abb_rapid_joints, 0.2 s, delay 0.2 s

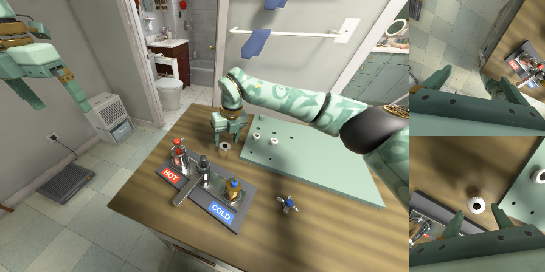R joints 99 15 -86 81 -130 114 9, 543 -43 80, 0 0 -100, 32 -95 0, 64. L joints 150 64 -115 103 164 -134 87, 436 369 273, 0 0 -100, 0 -100 0, 110. Torso joints 261. Base. Camera 181 7 441, 73 6 -69, 8 -100 0
T_ROB_R: MoveAbsJ [99.3,14.7,-86.0,80.5,-129.9,114.3,9.5], vmax, fine, tool0;
T_ROB_R: g_MoveTo 64.0;
T_ROB_L: MoveAbsJ [150.3,64.4,-114.8,102.5,163.9,-133.9,86.6], vmax, fine, tool0;
T_ROB_L: g_MoveTo 110.0;
Set_torso [261.4];
Set_base [0.0,0.0,0.0];

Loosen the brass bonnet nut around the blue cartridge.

T_ROB_R: MoveAbsJ [103.4,19.1,-81.8,95.6,-129.5,122.9,29.0], vmax, fine, tool0;
T_ROB_R: g_MoveTo 54.3;
Set_base [-0.1,0.0,0.0];
